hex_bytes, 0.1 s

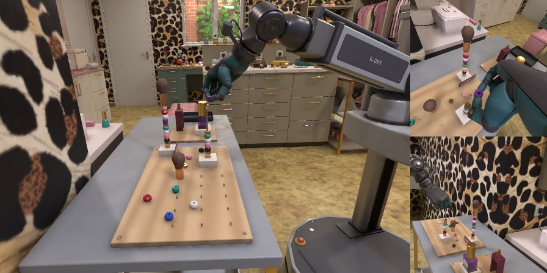R 13 138 621, -29 91 -31, -51 13 85, 0, tips 18 34 104, 19 60 105, 7 33 72, -8 29 65, -17 31 58. Base. Camera 316, -1 35 94, 100 2 0

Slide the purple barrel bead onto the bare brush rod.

80D7FC805800800800FFF800800800800800800800800800800800800800800800800800800
